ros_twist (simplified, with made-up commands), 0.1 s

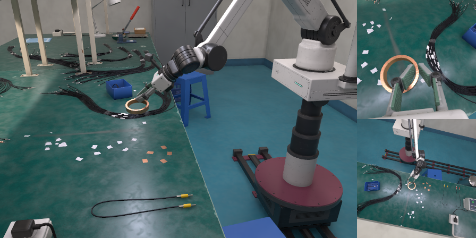R 873 220 127, 67 -34 -66, -24 -94 24, 9. Base. Camera 882 1329 534, -13 -90 -41, -99 14 0

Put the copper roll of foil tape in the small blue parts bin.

twist: {linear: {x: 0.000, y: 0.000, z: 0.000}, angular: {x: 0.00, y: 0.00, z: 0.00}}
gripper: {position: 0.000}
cmd_vel: {linear: {x: 0.000, y: 0.000}, angular: {z: 0.00}}
